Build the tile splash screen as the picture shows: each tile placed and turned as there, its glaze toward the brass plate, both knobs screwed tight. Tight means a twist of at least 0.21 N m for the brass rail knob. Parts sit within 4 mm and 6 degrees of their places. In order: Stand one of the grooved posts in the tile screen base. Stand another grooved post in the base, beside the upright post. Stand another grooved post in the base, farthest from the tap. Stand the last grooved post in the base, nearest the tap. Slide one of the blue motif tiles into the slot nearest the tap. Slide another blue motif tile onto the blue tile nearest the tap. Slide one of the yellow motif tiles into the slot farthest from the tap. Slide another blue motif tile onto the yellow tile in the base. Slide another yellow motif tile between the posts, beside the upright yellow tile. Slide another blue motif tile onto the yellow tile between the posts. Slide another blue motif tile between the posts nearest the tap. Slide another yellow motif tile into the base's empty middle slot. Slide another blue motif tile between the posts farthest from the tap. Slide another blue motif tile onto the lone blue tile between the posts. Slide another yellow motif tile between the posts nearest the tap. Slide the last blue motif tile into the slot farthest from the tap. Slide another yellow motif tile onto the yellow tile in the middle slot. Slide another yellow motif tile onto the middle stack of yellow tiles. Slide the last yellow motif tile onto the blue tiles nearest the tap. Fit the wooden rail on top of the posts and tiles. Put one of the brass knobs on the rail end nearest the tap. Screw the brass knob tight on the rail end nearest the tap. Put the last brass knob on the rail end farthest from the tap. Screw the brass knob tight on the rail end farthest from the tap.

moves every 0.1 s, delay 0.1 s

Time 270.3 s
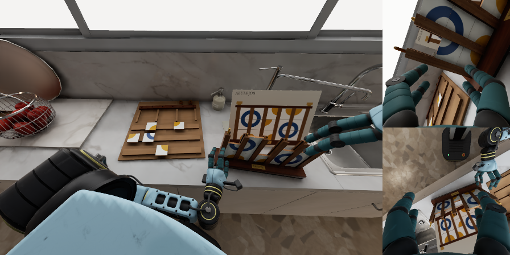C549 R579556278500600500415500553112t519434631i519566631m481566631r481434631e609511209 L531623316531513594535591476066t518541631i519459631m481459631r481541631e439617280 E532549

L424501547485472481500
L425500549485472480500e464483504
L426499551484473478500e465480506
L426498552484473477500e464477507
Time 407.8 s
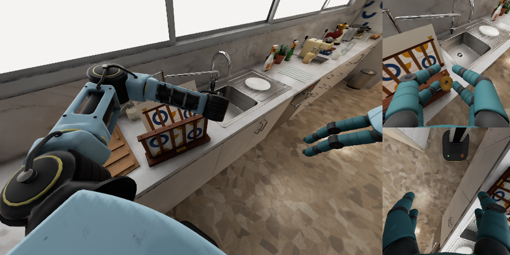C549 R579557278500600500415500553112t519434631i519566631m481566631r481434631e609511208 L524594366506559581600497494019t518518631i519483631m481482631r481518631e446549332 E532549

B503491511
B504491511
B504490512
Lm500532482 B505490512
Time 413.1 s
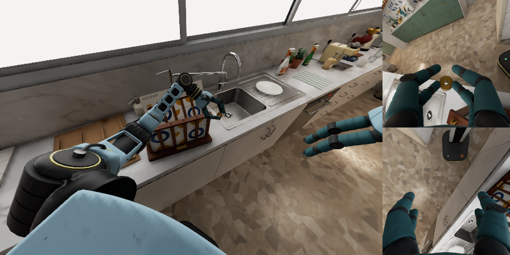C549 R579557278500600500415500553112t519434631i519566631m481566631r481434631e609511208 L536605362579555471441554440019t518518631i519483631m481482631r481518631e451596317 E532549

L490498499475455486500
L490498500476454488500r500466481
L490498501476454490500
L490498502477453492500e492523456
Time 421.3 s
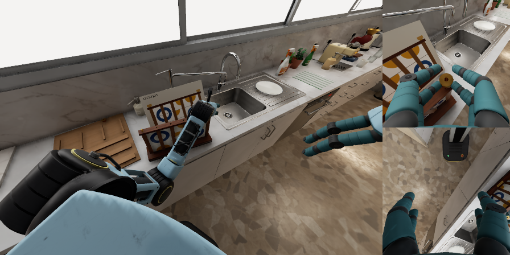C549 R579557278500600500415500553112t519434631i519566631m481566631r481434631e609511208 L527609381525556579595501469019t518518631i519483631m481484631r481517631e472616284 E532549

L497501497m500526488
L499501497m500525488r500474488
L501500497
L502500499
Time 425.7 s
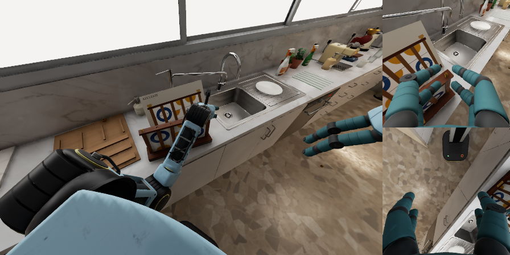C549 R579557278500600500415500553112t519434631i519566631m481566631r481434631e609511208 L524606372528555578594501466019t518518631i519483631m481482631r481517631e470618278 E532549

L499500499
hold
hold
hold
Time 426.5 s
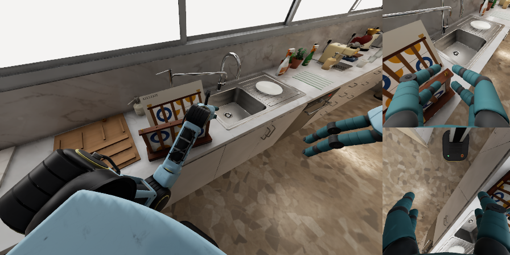C549 R579557278500600500415500553112t519434631i519566631m481566631r481434631e609511208 L524607372528556578594501466019t518518631i519483631m481482631r481517631e470618277 E532549

hold
hold
hold
hold
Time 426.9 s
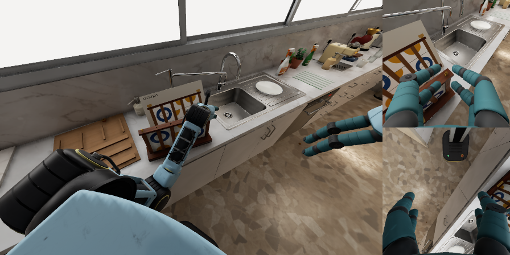C549 R579557278500600500415500553112t519434631i519566631m481566631r481434631e609511208 L524607372528556578594501466019t518518631i519483631m481482631r481517631e470618277 E532549

hold
hold
hold
hold
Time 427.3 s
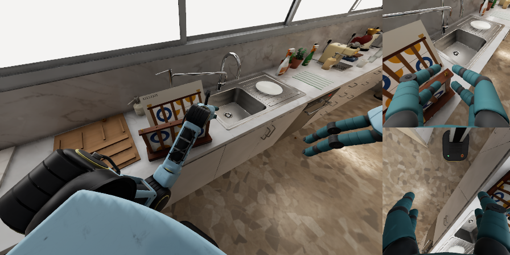C549 R579557278500600500415500553112t519434631i519566631m481566631r481434631e609511208 L524607372528556578594501466019t518518631i519483631m481482631r481517631e470618277 E532549

hold
hold
hold
hold
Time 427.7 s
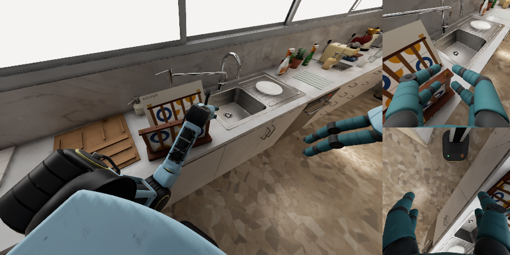C549 R579557278500600500415500553112t519434631i519566631m481566631r481434631e609511208 L524607372528556578594501466019t518518631i519483631m481482631r481517631e470618277 E532549

hold
hold
hold
hold
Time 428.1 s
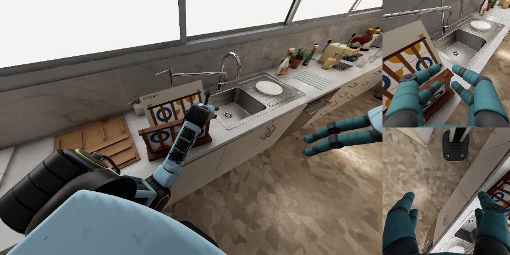C549 R579557278500600500415500553112t519434631i519566631m481566631r481434631e609511208 L524607372528556578594501466019t518518631i519483631m481482631r481517631e470618277 E532549

hold
L497504488497505504500t500511500i500489500m500489500r500511500
L495508475495510507500e486504496
L493515459491516512500e479506492
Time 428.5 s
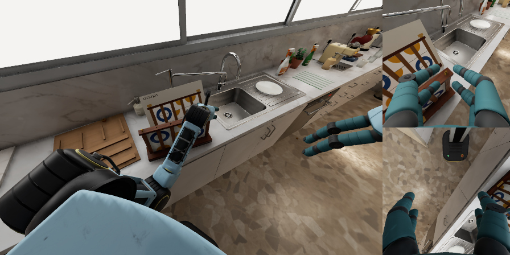C549 R579557278500600500415500553112t519434631i519566631m481566631r481434631e609511208 L524607370529557577593502464028t518523631i519478631m481478631r481522631e470618277 E532549

L490521447489521516500t500503500m500496500
L487529437486527520500
L483538432483531523500
L478548432481534525500
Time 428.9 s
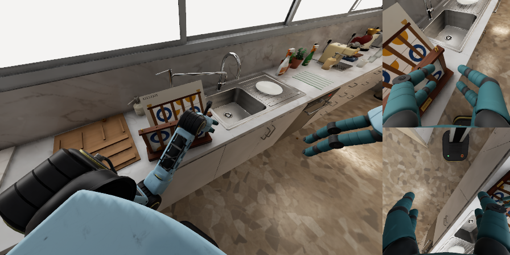C549 R579557278500600500415500553112t519434631i519566631m481566631r481434631e609511208 L521614354533570563582512443040t518528631i519472631m481472631r481528631e462620273 E532549

L474556436480535526500e460501491
L470563442480536527500
L467566447480536527500
L466567451480535526500
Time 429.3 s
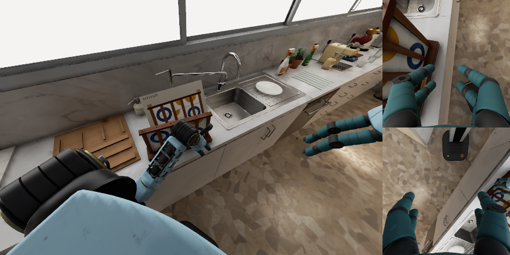C549 R579557278500600500415500553112t519434631i519566631m481566631r481434631e609511209 L513632334529589535550517415040t518528631i519472631m481472631r481528631e450621269 E532549

L467565454481533525500
L471558459483529522500
L475550465486525519500
L480539473489520515500
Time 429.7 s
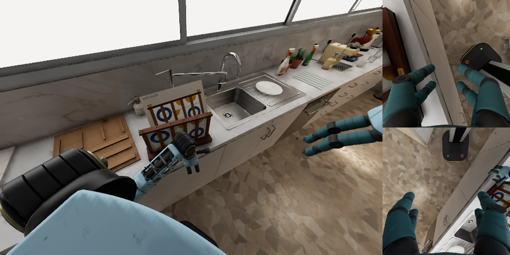C549 R579557278500600500415500553112t519434631i519566631m481566631r481434631e609511208 L504653320512599510514509401040t518528631i519472631m481472631r481528631e440619269 E532549

L485529479491515511500
L491517487494509507500
hold
hold
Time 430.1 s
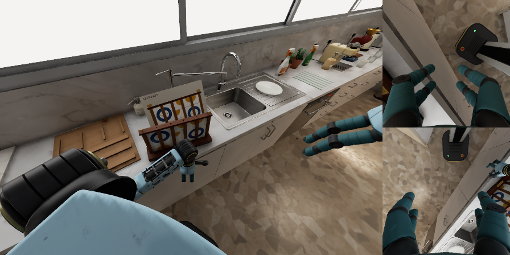C549 R579557278500600500415500553112t519434631i519566631m481566631r481434631e609511208 L499662313501600500498500400040t518528631i519472631m481472631r481528631e436618270 E532549

hold
hold
B501499500
B503497501
B507494501
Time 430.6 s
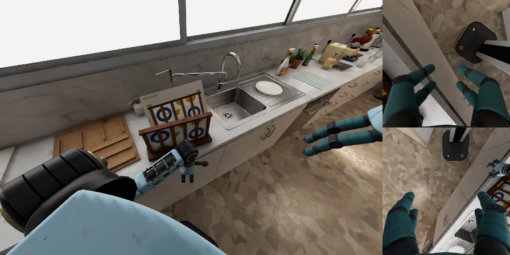C549 R579557278500600500415500553112t519434631i519566631m481566631r481434631e609511208 L499662313500600500497500400040t518528631i519472631m481472631r481528631e437618270 E532549

B510491502
B514488503
B518485504
B522481504
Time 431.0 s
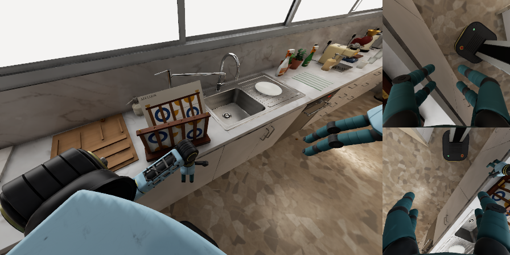C549 R579557278500600500415500553112t519434631i519566631m481566631r481434631e610511209 L499662313500600500497500400040t518528631i519472631m481472631r481528631e437618270 E532549

B525478504
B528475505
B531473506
B534470507
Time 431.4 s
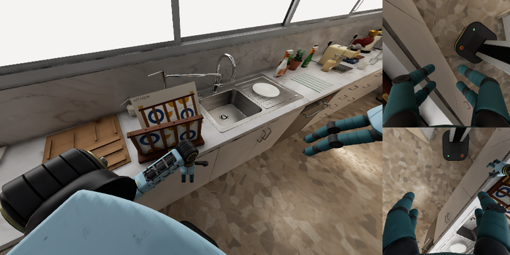C549 R579557278500600500415500553112t519434631i519566631m481566631r481434631e610511209 L499662313500600500497500400040t518528631i519472631m481472631r481528631e437618270 E532549

L500500499 B537467507
B540465508
B543463508
B546460509
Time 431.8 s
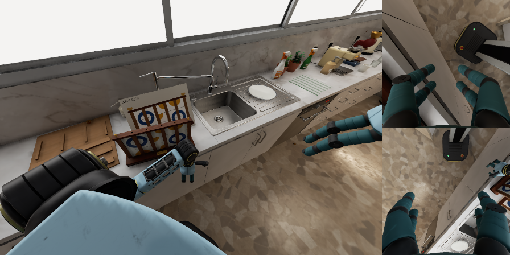C549 R579557278500600500415500553112t519434631i519566631m481566631r481434631e610511209 L499662313500600500497500400040t518528631i519472631m481472631r481528631e437618270 E532549

B548458509
B550457510
B552455510
B554453510
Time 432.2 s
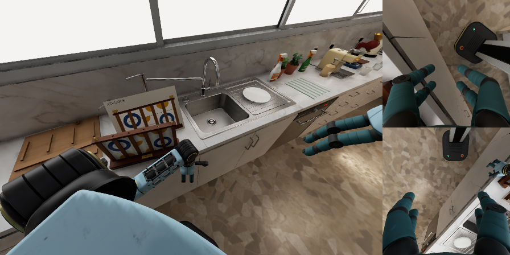C549 R579557278500600500415500553112t519434631i519566631m481566631r481434631e609511209 L499662313500600500497500400040t518528631i519472631m481472631r481528631e437618270 E532549

B556452510
B557451511
B558450512
B559449512
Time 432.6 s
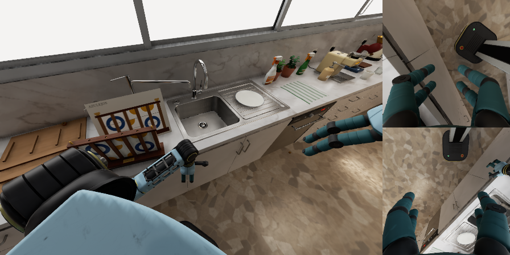C549 R579557278500600500415500553112t519434631i519566631m481566631r481434631e613511211 L499662313500600500497500400040t518528631i519472631m481472631r481528631e440618271 E532549

B559448511
B560448511
B560448511
B560448512
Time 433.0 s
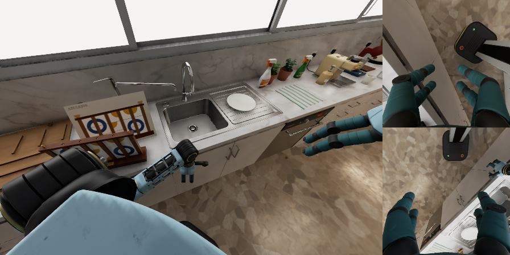C549 R579557278500600500415500553112t519434631i519566631m481566631r481434631e609511209 L499662313500600500497500400040t518528631i519472631m481472631r481528631e437618270 E532549

B560448512
B560448511
B559449511
B557450511
